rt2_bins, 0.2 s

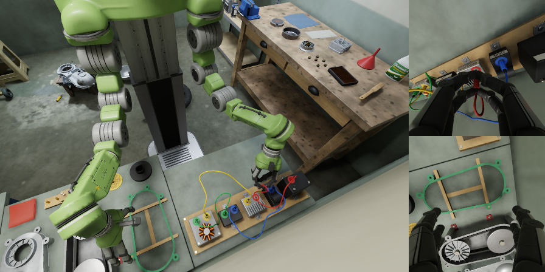R 611 -301 160, 7 5 -100, 97 -23 6, 126, tips 18 -74 147, 18 74 147, -18 74 147, -18 -74 147. L 629 221 120, 36 -21 -91, 49 87 -1, 0, tips 18 3 146, 18 -6 147, -18 -9 146, -18 7 146. Base. Camera 763 -110 830, -50 24 -83, 40 92 3

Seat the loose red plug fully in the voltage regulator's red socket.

0 128 128 128 128 128 128 0 128 128 128 128 128 128 128 128 128 128 128 128 137 122 123 129 128 122 255 128 127 127 128 129 126 128 129 126 128 126 126 128 128 128
